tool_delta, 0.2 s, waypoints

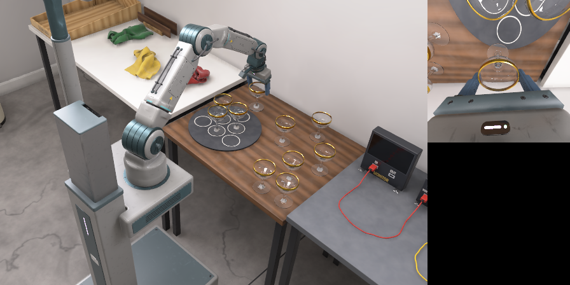R 227 1064 1617, 16 97 18, -75 0 66, 83. Base. Camera 1220, 2 65 76, 100 -3 0

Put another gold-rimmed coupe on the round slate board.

R535530496502501505490 B500500500
